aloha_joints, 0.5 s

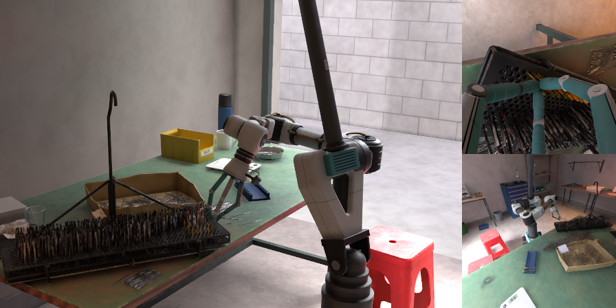R joints 110 -1 -76 116 -101 81 -132, 343 265 120, 12 46 -88, 32 82 47, 1, tips 0 -5 199, 7 3 200, -8 4 200. Torso joints 134. Base. Camera -1056 1460 843, 71 -65 -27, -67 -74 1
[1.928, -0.019, -1.323, 2.021, -1.760, 1.408, -2.300, 0.01, 0.000, -0.005, 0.199, 0.007, 0.003, 0.200, -0.008, 0.004, 0.200, 0.134, 0.000, 0.000, 0.000]

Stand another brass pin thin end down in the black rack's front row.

[1.927, -0.020, -1.324, 2.021, -1.760, 1.408, -2.300, 0.10, 0.000, -0.015, 0.200, 0.012, 0.007, 0.200, -0.012, 0.007, 0.199, 0.134, 0.000, 0.000, 0.000]
